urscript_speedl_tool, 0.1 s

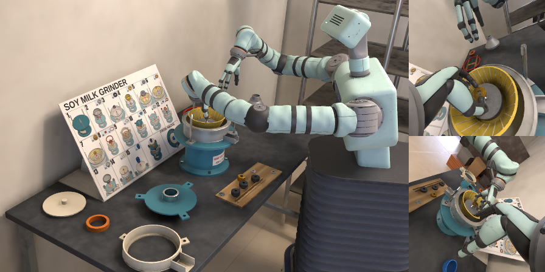R 133 695 1769, -3 100 2, -60 0 -80, 80, tips 13 -8 104, 18 84 106, 3 87 105. L 47 770 1641, 25 97 1, 5 0 -100, 14, tips 14 -21 91, 15 -56 93, 5 -38 53. Base. Camera 978, 2 46 89, 100 -5 0

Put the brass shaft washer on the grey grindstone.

speedl(in_tool([0.000, 0.000, 0.000, 0.00, 0.00, 0.00]), a=5) # right
rq_move(2) # right
set_thumb([0.000, 0.000, 0.000]) # right
set_index([0.000, 0.000, 0.000]) # right
set_middle([0.000, 0.000, 0.000]) # right
speedl(in_tool([-0.008, 0.002, 0.033, 0.00, 0.00, 0.00]), a=5) # left
rq_move(255) # left
set_thumb([0.000, 0.000, 0.000]) # left
set_index([0.000, 0.000, 0.000]) # left
set_middle([0.000, 0.000, 0.000]) # left
set_base([0.000, 0.000, 0.00])
